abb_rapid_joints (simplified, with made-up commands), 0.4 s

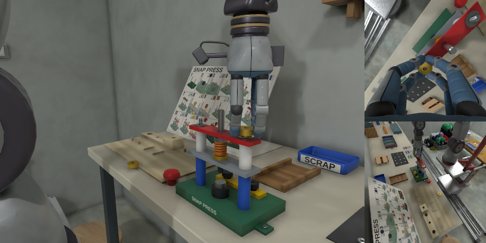R joints 5 4 129 0 46 -50, 665 -34 991, 0 0 -100, 72 70 0, 0, tips 19 -6 144, 18 6 145, -18 7 145, -18 -8 145. Torso joints 374. Camera 325 -316 1104, 57 79 -22, 81 -59 -2
MoveAbsJ [5.4,4.3,129.4,0.3,46.2,-49.7], v10, fine, tool0;
g_MoveTo 0.0;
Set_thumb [19.3,-5.6,144.2];
Set_index [18.4,6.2,145.0];
Set_middle [-18.4,7.1,144.7];
Set_ring [-18.4,-7.7,144.9];
Set_torso [373.7];

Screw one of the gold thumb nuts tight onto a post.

MoveAbsJ [5.3,4.2,129.3,0.0,46.3,7.0], v10, fine, tool0;
Set_thumb [18.1,4.8,139.0];
Set_index [18.4,-12.6,134.7];
Set_middle [-18.4,-11.3,135.0];
Set_ring [-18.4,10.4,135.4];
